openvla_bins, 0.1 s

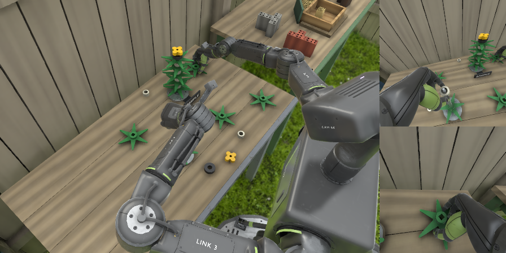R 31 -285 1409, -39 68 62, -41 -73 54, 31, tips 15 14 125, 15 77 125, 6 44 74, -10 40 66, -21 39 60. L -27 -23 946, 17 27 95, 87 40 -28, 11, tips 15 -29 124, 15 -66 125, 6 -45 63, -10 -43 56, -22 -41 51. Base. Camera 1730, 2 -60 -80

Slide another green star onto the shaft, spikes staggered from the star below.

128 128 128 128 128 128 81 128 130 128 128 128 128 128 128 128 128 128 128 128 128 128 128 136 139 128 128 128 0 128 128 128 128 128 128 128 128 128 128 128 128 128 128 128 128 128 128
